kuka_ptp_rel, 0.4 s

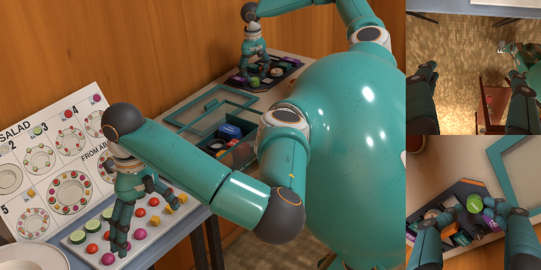R joints 108 75 -94 90 102 -76 -25, 544 -320 50, 1 0 -100, 50 87 0, 36, tips 0 -27 146, 12 26 147, -12 27 147. L joints -65 63 107 111 -69 115 -101, 105 577 254, 0 0 -100, -1 -100 0, 126, tips 0 75 145, 12 -74 147, -12 -74 147. Torso joints 431. Base. Camera -556 1028 960, 60 -58 -55, -74 -66 -12

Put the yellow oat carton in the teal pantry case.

R: PTP_REL {A1 3.36, A2 8.67, A3 -0.20, A4 14.17, A5 3.55, A6 -6.49, A7 -5.62}
R: GRIP(59.1)
R: SET_thumb({thumb_x 0.0, thumb_y -8.0, thumb_z 0.0})
R: SET_index({index_x 0.0, index_y 8.0, index_z 0.0})
R: SET_middle({middle_x 0.0, middle_y 8.0, middle_z 0.0})
L: PTP_REL {A1 -0.01, A2 0.07, A3 -0.07, A4 0.00, A5 -0.03, A6 -0.04, A7 0.05}
